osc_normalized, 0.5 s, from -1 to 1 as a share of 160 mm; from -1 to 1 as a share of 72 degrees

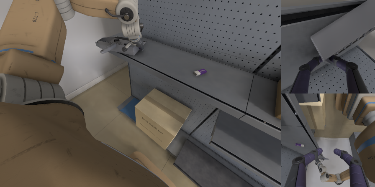R 350 -123 1080, 2 71 -71, -100 2 0, 30, tips 0 -24 146, 0 23 146. L 552 474 998, 63 43 -65, -9 86 49, 6, tips 0 10 146, 0 -13 146. Camera 90 52 1275, 49 43 -75, 65 -76 0

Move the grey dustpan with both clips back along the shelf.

[0.000, 0.000, 0.000, 0.000, 0.000, 0.000, 0.52, 0.000, 0.000, 0.000, 0.000, 0.000, 0.000, -0.027, -0.008, 0.065, 0.000, 0.000, 0.000, 0.52, 0.000, 0.080, 0.001, 0.000, -0.058, 0.001]
